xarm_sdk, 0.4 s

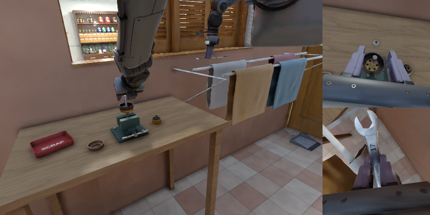R 339 -410 257, 12 7 -99, 50 -87 0, 18. L 508 227 171, 65 -50 -58, -60 -80 0, 46. Base. Camera 65 742 370, 45 -82 -36, -88 -46 -4
right.set_servo_cartesian([339.4, -410.3, 257.1, 179.8, -7.9, 29.9])
right.set_gripper_position(163)
left.set_servo_cartesian([507.6, 226.6, 171.2, 179.8, -54.9, -37.0])
left.set_gripper_position(413)
base.move(0.0, 0.0, 0.0)

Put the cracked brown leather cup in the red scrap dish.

right.set_servo_cartesian([339.4, -410.1, 257.5, 179.9, -7.8, 29.9])
right.set_gripper_position(70)
left.set_servo_cartesian([508.7, 228.4, 136.1, 180.5, -55.1, -37.6])
left.set_gripper_position(506)
base.move(0.0, 0.1, 0.0)
